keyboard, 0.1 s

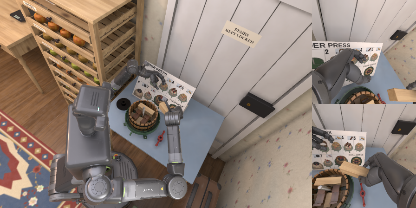R 203 951 567, -29 89 35, 83 6 55, 16, tips 15 26 124, 15 69 125, 7 45 63, -10 43 56, -22 42 51. L 151 950 769, 59 56 -58, -62 -15 -77, 53, tips 15 -13 125, 24 -81 126, 6 -81 126, -10 -41 66, -22 -39 59. Base. Camera 1225, 11 83 54, 99 -13 0

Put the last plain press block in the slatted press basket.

R> a21 f7 s11 k1 q5 j1 x16 L> a17 f18 w7 i1 q4 z2
